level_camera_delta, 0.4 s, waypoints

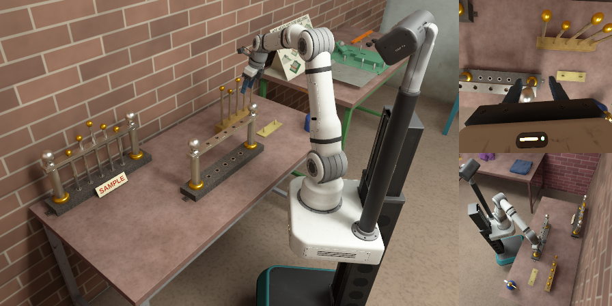R 87 767 1560, -25 96 14, 51 0 86, 55. Base. Camera 1864, 1 58 81, 100 -1 0

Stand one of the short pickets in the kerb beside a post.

R434533645531508548500 B500500500
